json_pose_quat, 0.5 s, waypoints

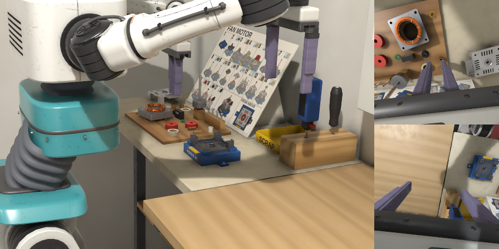R 480 -225 257, 0 0 -100, 0 100 0, 128. L 481 395 76, 0 0 -100, 0 100 0, 23. Base. Camera -267 -1302 575, 40 86 -31, 91 -42 2
{"right": {"position": [0.480, -0.225, 0.257], "rotation": [0.000, 0.000, 1.000, 0.000], "gripper": 0.128}, "left": {"position": [0.481, 0.395, 0.076], "rotation": [0.002, -0.001, -1.000, 0.002], "gripper": 0.023}, "base": [0.000, 0.000, 0.000]}

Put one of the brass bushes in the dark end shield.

{"left": {"position": [0.484, 0.409, 0.054], "rotation": [-0.003, 0.000, -1.000, 0.001]}, "base": [0.000, 0.000, -0.001]}
